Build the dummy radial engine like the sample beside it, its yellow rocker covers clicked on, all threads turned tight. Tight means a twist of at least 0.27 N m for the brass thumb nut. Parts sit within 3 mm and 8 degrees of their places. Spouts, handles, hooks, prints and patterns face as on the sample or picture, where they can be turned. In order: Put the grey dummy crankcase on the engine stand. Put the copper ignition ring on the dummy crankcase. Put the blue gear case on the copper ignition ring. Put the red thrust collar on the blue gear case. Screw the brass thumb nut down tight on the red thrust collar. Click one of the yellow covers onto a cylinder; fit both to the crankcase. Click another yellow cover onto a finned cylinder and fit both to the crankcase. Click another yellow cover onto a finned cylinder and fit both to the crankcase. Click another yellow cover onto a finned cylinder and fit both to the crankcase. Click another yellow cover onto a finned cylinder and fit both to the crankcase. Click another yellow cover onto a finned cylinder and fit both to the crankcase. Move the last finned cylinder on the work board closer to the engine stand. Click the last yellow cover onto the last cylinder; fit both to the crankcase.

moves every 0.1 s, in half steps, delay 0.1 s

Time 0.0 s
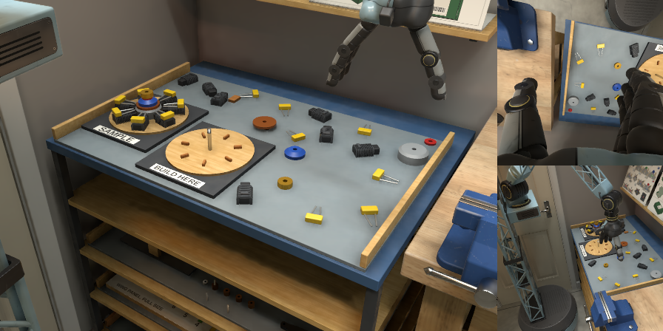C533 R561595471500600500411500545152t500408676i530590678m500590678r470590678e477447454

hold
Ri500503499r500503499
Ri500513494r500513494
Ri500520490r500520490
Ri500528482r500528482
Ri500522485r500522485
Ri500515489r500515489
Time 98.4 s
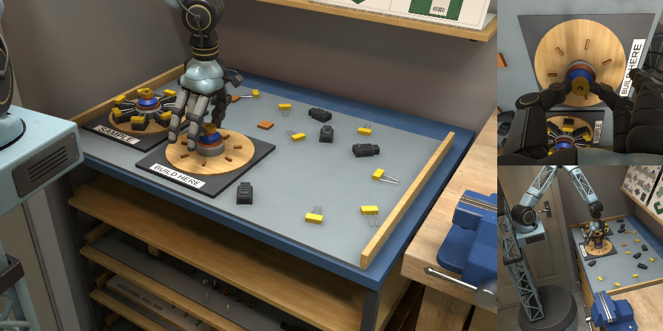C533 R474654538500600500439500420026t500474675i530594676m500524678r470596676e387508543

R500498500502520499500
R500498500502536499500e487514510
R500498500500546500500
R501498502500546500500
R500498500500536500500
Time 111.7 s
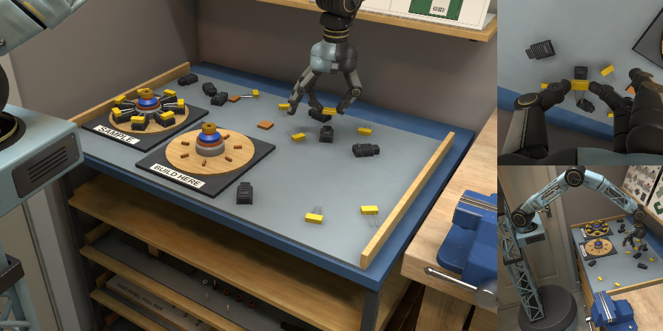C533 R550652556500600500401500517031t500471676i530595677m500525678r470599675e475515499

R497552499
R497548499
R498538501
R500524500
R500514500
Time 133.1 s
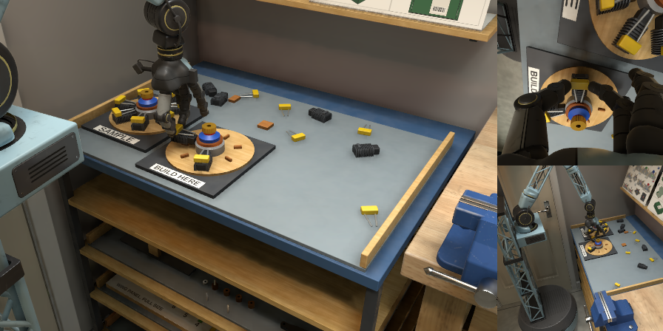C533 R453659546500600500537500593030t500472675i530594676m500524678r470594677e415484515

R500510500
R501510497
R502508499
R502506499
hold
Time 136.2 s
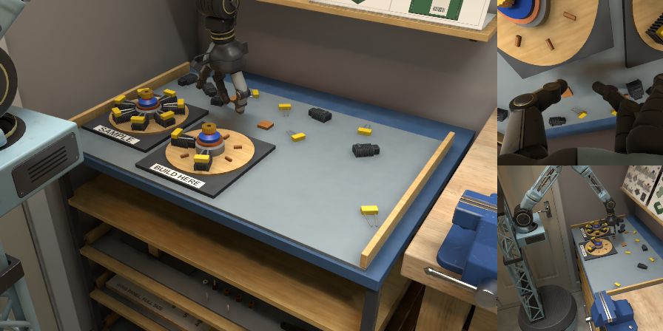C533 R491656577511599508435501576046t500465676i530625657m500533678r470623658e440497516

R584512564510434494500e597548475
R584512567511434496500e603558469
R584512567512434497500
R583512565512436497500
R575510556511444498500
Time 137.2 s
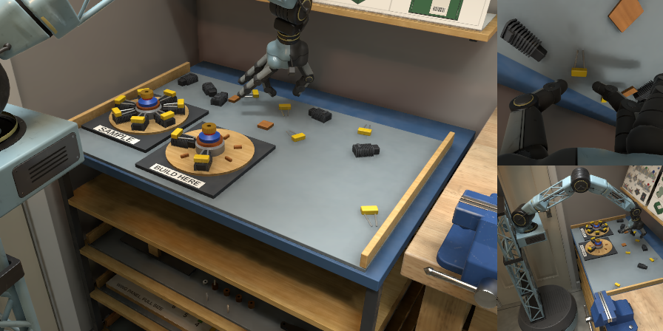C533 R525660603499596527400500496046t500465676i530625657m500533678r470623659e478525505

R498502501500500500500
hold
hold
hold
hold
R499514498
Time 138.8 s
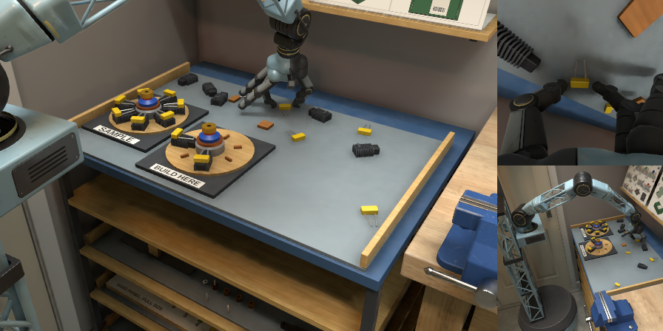C533 R524670603500596527400500498046t500465676i530625657m500533678r470623659e479530507

hold
Rt500501501m500498500r500502498
Rt500504501m500495500
Rt500504500m500495500
Rt500505500m500495500
Rt500506500m500495500
Rm500495500
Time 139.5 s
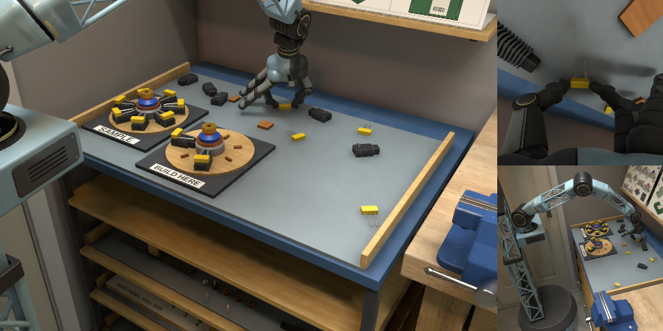C533 R524670603500596527400500498035t500469676i530625657m500527678r470622660e479530507

Rt500505500m500495500
Rt500502499i500499501m500496499
Rt500505498i500495504m500492497r500500499
Rt500508497i500493506m500488495r500496503
R500498500i500493506m500488496r500493506
R499492498t500509497i500492506r500493505
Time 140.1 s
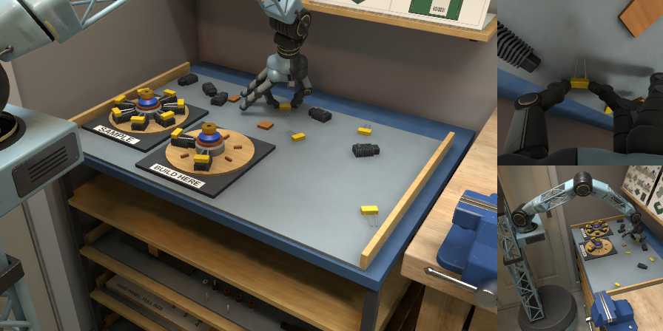C533 R524670603500596527400500498030t500471676i530619662m500525678r470615665e479530507

R499484498i500492506r500495504
R497468502t500508498i500492506m500488497r500496503
R491452505i500492505r500494504
R478440513500496500500i500492505r500497502
R459438522500494500500i500492505
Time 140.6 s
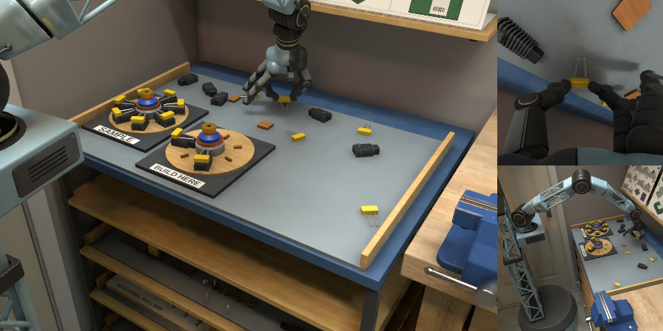C533 R522661604499596527400500497030t500472676i530607670m500525678r470607671e477524506

R440446536500490500500i500492505r500499501
R423460543500488500500
R413478549498486501500e462480530
R411488550498486501500r500501499e462488534
R408496552501486502500e463494536
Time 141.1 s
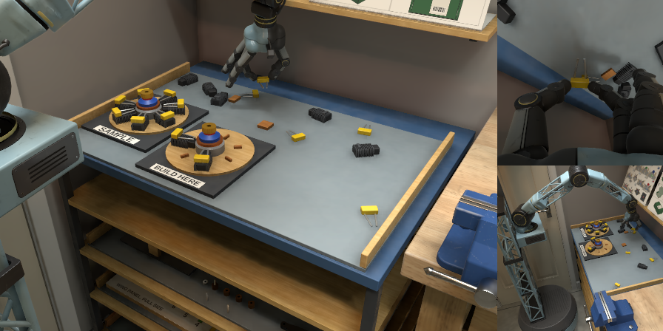C533 R503652615497596527401500486030t500472676i530599675m500525678r470606671e468517511

R409500551501486502500e466498534
R408500549500486500500r500497501e468500535
R409500551500486500500m500488496r500495503e468502535
R408500552500486500500
R413500549500486500500r500494503
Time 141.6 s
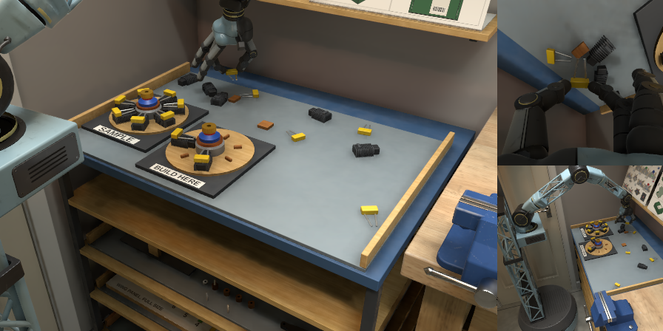C533 R480652629493596527403500474030t500472676i530599675m500525678r470604673e459517520

R423500543500488500500r500497502
R439500534501492502500
R458498523501494502500r500498501
R478498513r500500499
R490498506
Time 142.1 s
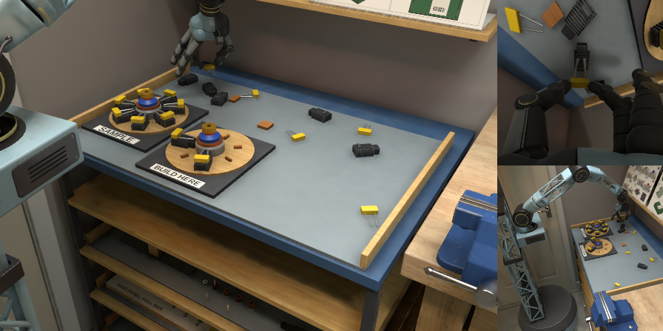C533 R466652636491596526406500467030t500472676i530599675m500525678r470599675e453518526

R497500502r500499500
Rr500496502
hold
hold
R500510500500498500500
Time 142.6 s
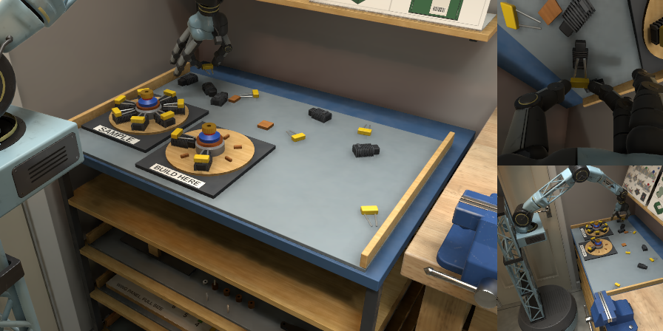C533 R465652637491596526406500467030t500472676i530599675m500525678r470596676e453519526

R501522497500496500500
R502536496500496500500
R502540496500496500500
R501538497
R500528500
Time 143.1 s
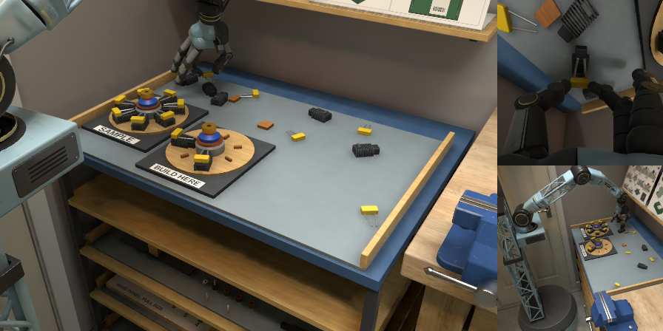C533 R466660636490596526407500464030t500472676i530599675m500525678r470596676e456524528

R500520500
R500512500
R500508500
R499506498
R499506498
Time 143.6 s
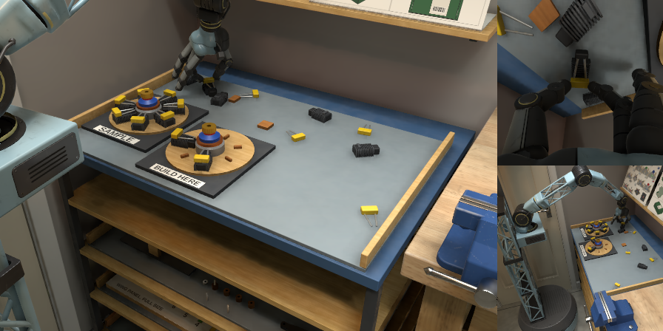C533 R466663636490596526407500464030t500472676i530599675m500525678r470596676e456526529

R500504500
R500502500
hold
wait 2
Rt500515495i500502498m500478492r500503498
R500502500t500525490i500503498m500464483r500504498
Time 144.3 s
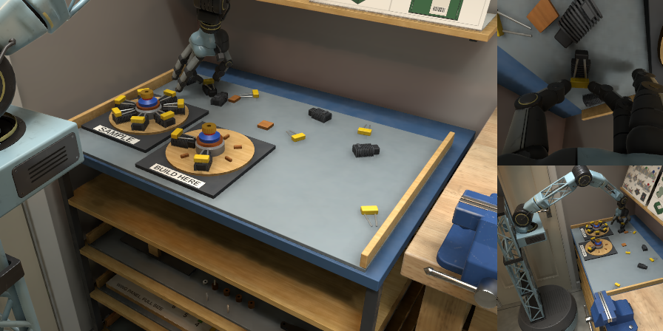C533 R466664636490596526407500464030t500472676i530599675m500524678r470596676e456526529

Rt500530487i500501499m500458478r500502499
R500504500i500497501m500458478r500499500
R500510500i500496502r500497501
R500514500i500495502r500497501
R499518498r500498501
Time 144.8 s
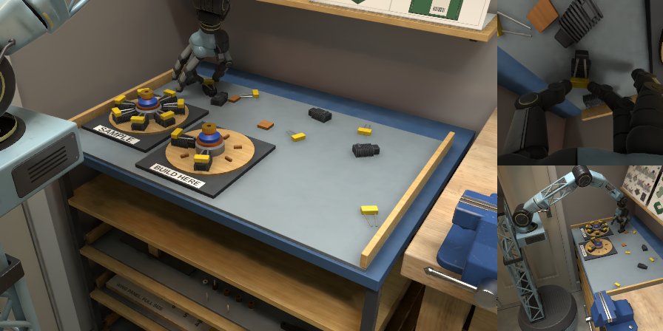C533 R466664636490596526407500464027t500473675i530597675m500524677r470596675e456527529

R499522498
R499526498
R499528498
hold
R499526498
hold
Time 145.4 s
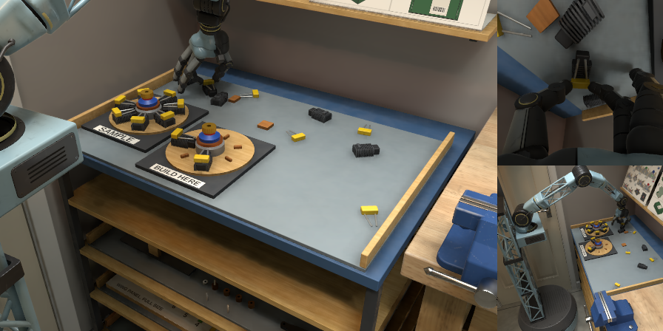C533 R466665636491596527407501464028t500474674i530595676m500525677r470595676e456527529

hold
R499518498t500524491i500499500m500462483r500499500
R499508498t500521493m500466486
R499486498t500519494m500469488
R498462497t500517494m500472489
R502438492500506500500t500517494m500475490
R507428480500512500500t500517494m500476491
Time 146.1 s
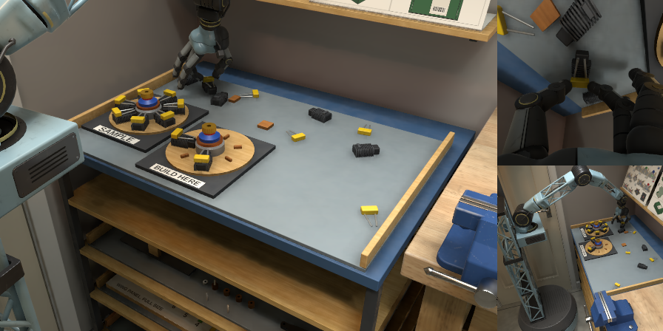C533 R466658636491596526406500466028t500473675i530594676m500524677r470594676e455522527

R512440458500522500500t500516495m500477492
R520458435498534501500
R527476412498546501500t500515495m500478492
R530488401500554500500e455426466
R533498395499558498500e447432473
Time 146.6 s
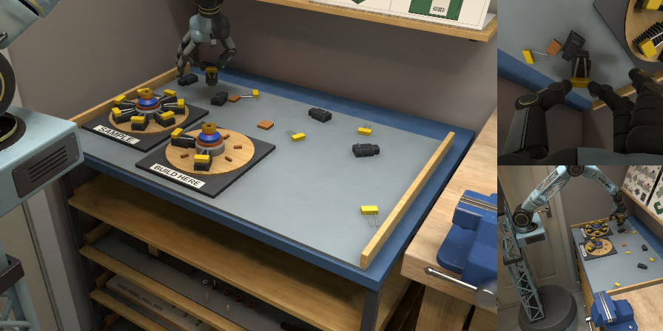C533 R471648618499596528400500498028t500473675i530594676m500524678r470594676e448504517

R533500395497558499500e446440479
R532500393498558501500e448448482
R533500395498558501500
R533500395497558499500
R531500396497558499500
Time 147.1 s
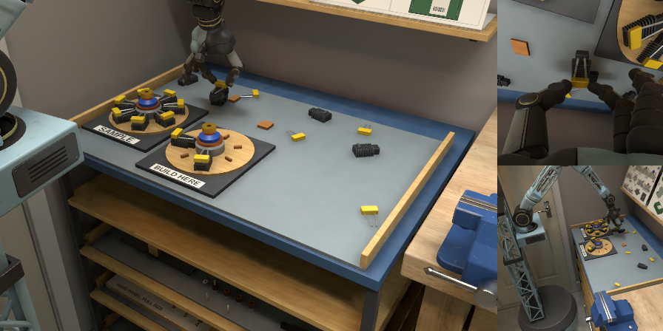C533 R480648591513596525413499548028t500473675i530594676m500524678r470594676e436490512

R531500396497558499500
R533500395497558499500
R533500395497558499500
R534500396497558499500
R534500396497558499500t500514495m500479492
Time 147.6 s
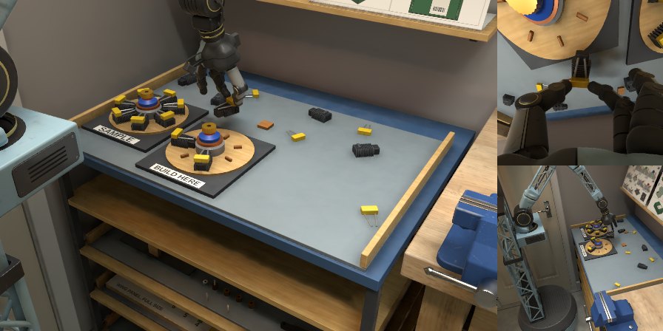C533 R488648563523596515449499586028t500473675i530594676m500524678r470594676e425484511

R532502397497558499500
R529502408497552499500
R524500423497544499500
R519500445497532499500
R512502465498520501500
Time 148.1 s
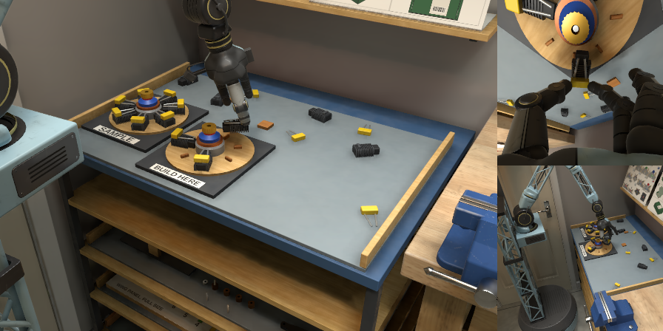C533 R495648541527596503489500599028t500473675i530594676m500524678r470594676e421483512

R505502485
hold
R500500500499500498500
hold
hold
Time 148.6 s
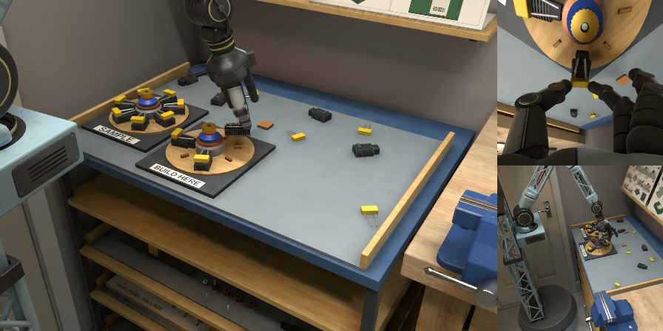C533 R496648539528596502493500600028t500473675i530594676m500524678r470594676e421484512

hold
R501518502500498500500
R502534503500494500500
R505546504500494500500
R504542502500496500500
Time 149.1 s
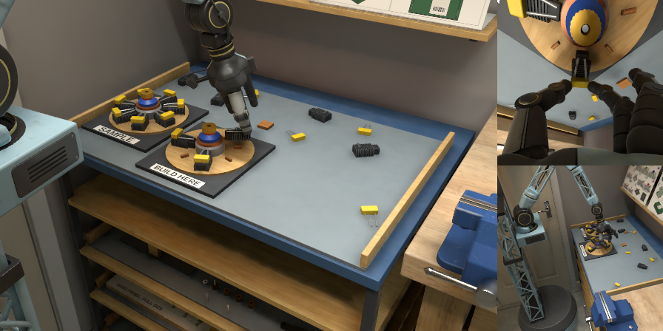C533 R497654540528596502490500599028t500473675i530594676m500524678r470594676e425487515

R498532501
R498518501500498500500
R499510498
R499508498
R500508500
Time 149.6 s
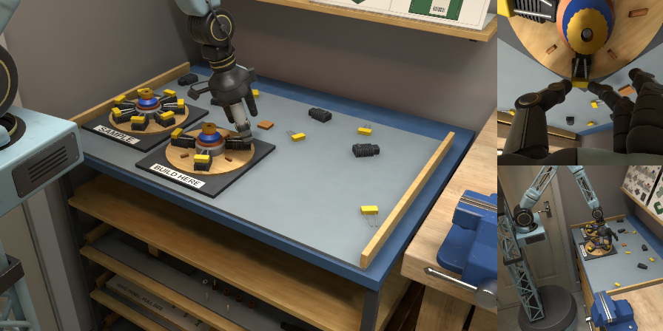C533 R496659540527596503489501599028t500473675i530594676m500524678r470594676e428490517

R500506500
R500504500
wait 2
Rt500507498m500489497
R500502500t500501500m500499500
Rt500499500m500501500
hold
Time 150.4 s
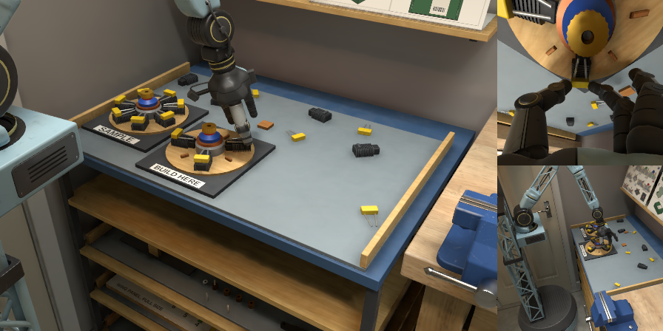C533 R496660540527596503489501599032t500472675i530594676m500527678r470594676e428491517

R501500502t500499500
Rt500499500i500502499m500501500r500502499
R500494500t500495500i500506498m500505500r500506498
R500488500t500493500i500518491m500507500r500518491
R500480500i500520489m500505500r500520489
R500478500t500498500i500518488m500501500r500518488
R505480501501504502500t500498500i500514489m500501500r500514490
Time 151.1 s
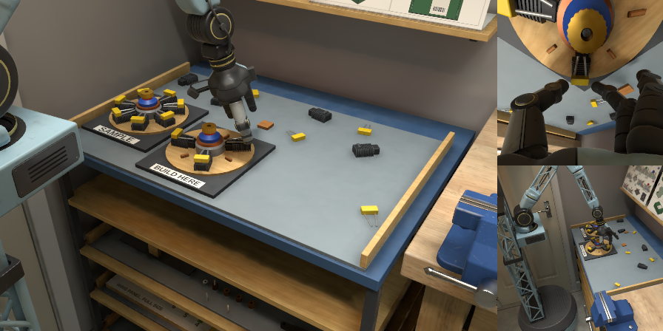C533 R496657540527596503488500599044t500465676i530612667m500533678r470612667e426488515

R512484505501510502500i500510492m500501500r500510492
R526490513500524504500e494512517
R538498522499536510500i500503497r500503497e500528535
R554502533501552513500i500501499e514544543
R568506536502562515500i500501499
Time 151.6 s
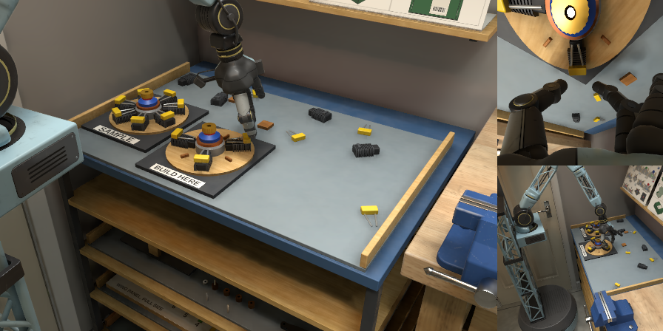C533 R502654543523597498508500600046t500464676i530623658m500533678r470623658e427493520

R576508539505568516500r500501499
R576514539506570515500
R576518539508570514500
R574520535510568513500
R566518533511562510500
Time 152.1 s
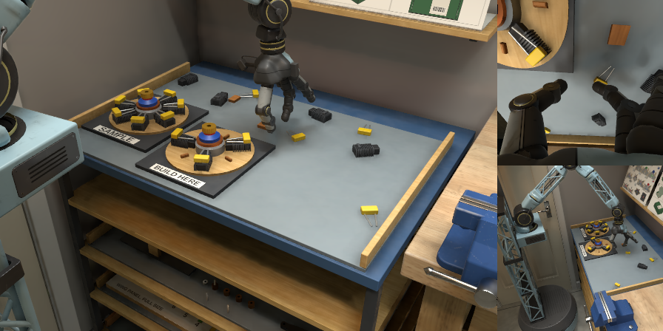C533 R521657553506600494564501576046t500464676i530625657m500533678r470624657e439510530

R555516526511552507500
R536512518509536504500
R522508510507520500500
R510502506504508500500
hold
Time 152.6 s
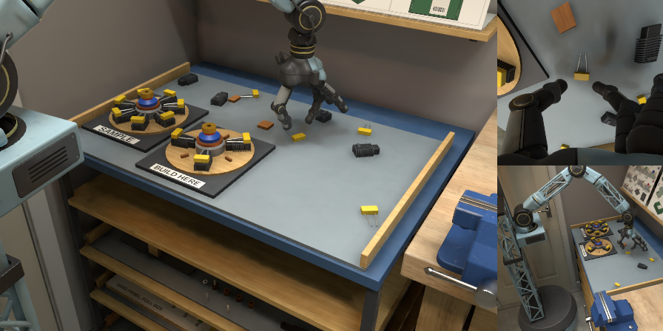C533 R531661558500600499587500550046t500464676i530625657m500533678r470624657e447518530

hold
R500500500500500500500
hold
hold
hold
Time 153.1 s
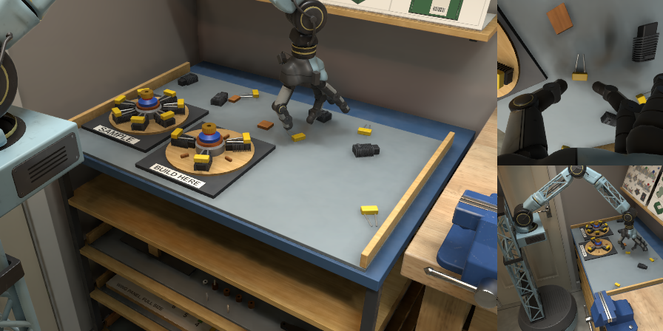C533 R532661558500600500587500549046t500464676i530625657m500533678r470624657e447518530

R499514498
R497530499
R497540499e507524512
R500536500e505524513
R499528498
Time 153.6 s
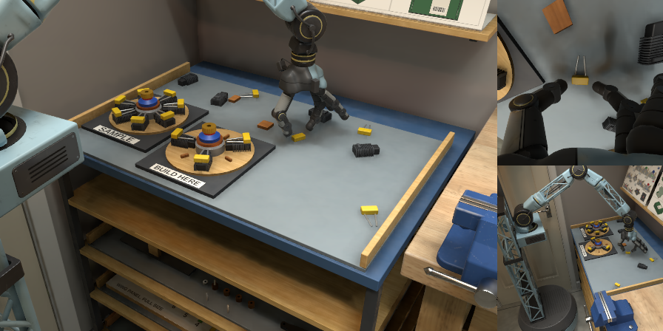C533 R531667558500600500587500549046t500464676i530625657m500533678r470624657e448522532

R500518500
R500510500
hold
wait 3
Rt500503500m500496500
Rt500504500m500495500
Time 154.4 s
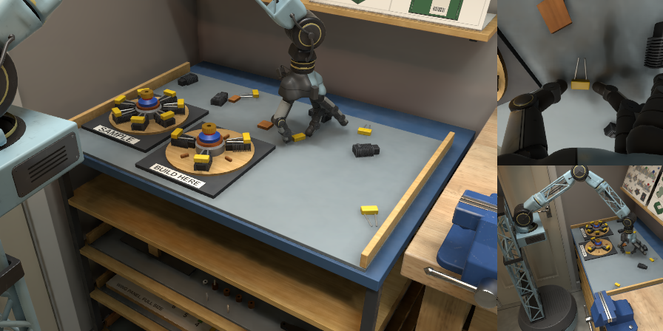C533 R531670558500600500587500549045t500464676i530625657m500533678r470624657e449523533

Rt500504500m500495500
Rt500504500m500495500
Rt500504500m500495500
Rt500504500m500495500
Rt500504500m500495500
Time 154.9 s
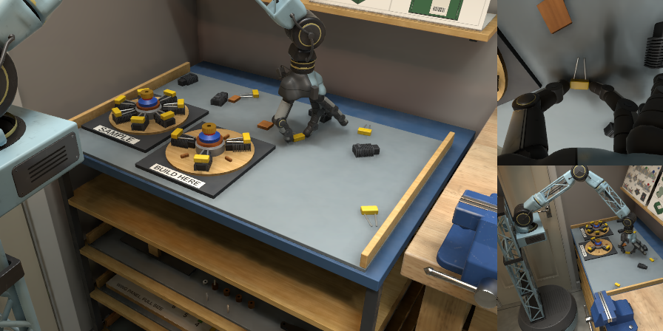C533 R531670558500600500587500549033t500470676i530625657m500526678r470624657e449523533

Rt500501500i500499501m500496499r500500501
Rt500504499i500495504m500492497r500495504
R500502500t500507498i500493506m500488496r500493506
R500496500i500492506r500490509
R500488500t500508498i500492506m500488497r500493505
R497472502500502500500i500492506r500495504
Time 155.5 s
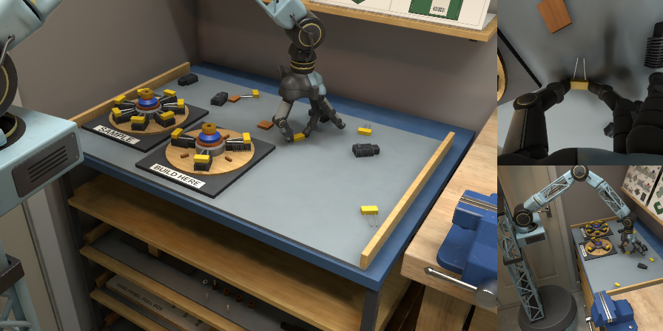C533 R531669558500600500587500549031t500470676i530617663m500524678r470615666e449523532

R491452505500504500500i500492505r500494504
R480436517500510500500i500492505r500493504
R465432532500518500500i500492505m500489496r500495503
R444442551500524500500i500492505r500495503
R428458566498532501500i500492504r500494503
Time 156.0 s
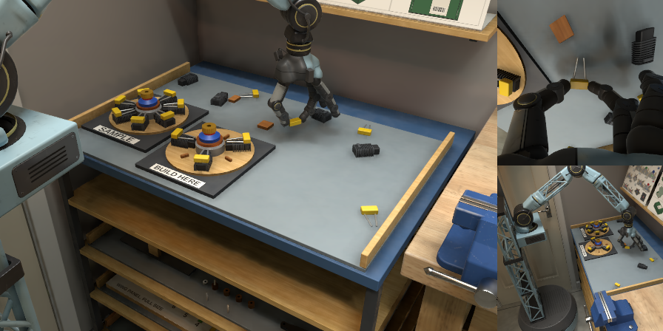C533 R526656563500600500591500541031t500470676i530606670m500524678r470606671e439514533

R418476574498538501500i500491504r500495502e420496538
R416492578500540500500i500493504r500497502e419506541
R414500579500538500500r500496502e423512539
R414500579500538500500e426514537
R416500578500538500500r500498501e427516534
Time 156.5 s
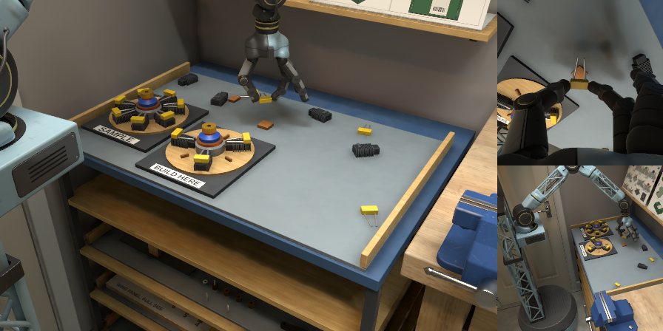C533 R505652582500600500600500509031t500470676i530596676m500524678r470599675e419515542

R414500579500538500500i500499500r500499500
R415500576500540500500
R416500578500540500500
R422500572500536500500r500498501
R431500564501532502500
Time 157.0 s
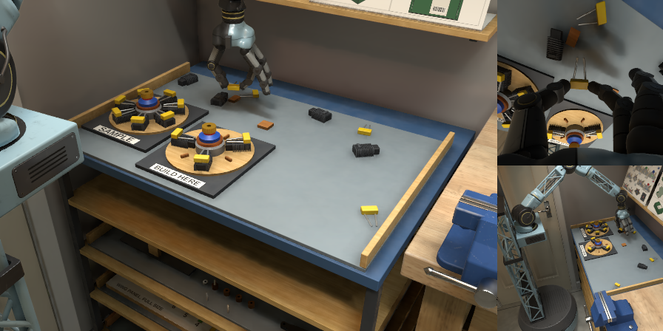C533 R484652602500600500596500474031t500470676i530594676m500524678r470597675e401520550

R447500548501524502500e456520517
R466500529500516500500e469514511
R482500517500508500500e485508506
hold
hold
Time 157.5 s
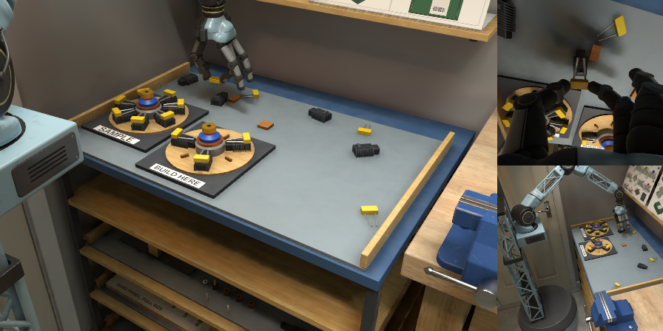C533 R473652612500600500591500458031t500470676i530594676m500524678r470595676e394523552

hold
hold
hold
R503512501500498500500
R504524502500496500500
R506536506500496500500
